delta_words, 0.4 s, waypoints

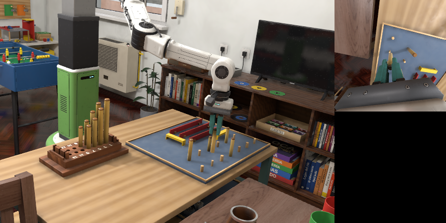R 216 500 1242, 0 100 -1, -95 0 31, 14. Base. Camera 658, 3 33 94, 100 -8 0

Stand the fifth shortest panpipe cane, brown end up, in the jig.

R left 101 up 49 near 14 tipaway 0 close 14 B500500500
